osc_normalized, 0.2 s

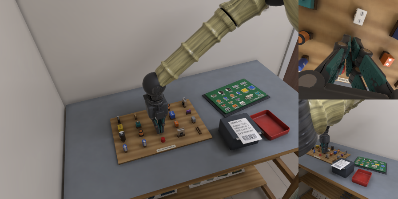R 717 -56 38, 0 -1 -100, -35 -94 1, 5. Base. Camera 170 311 766, 65 -40 -65, -59 -80 -9

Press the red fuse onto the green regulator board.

[-0.004, -0.013, 0.092, 0.000, 0.002, -0.014, 1.00, 0.000, 0.000, 0.000]
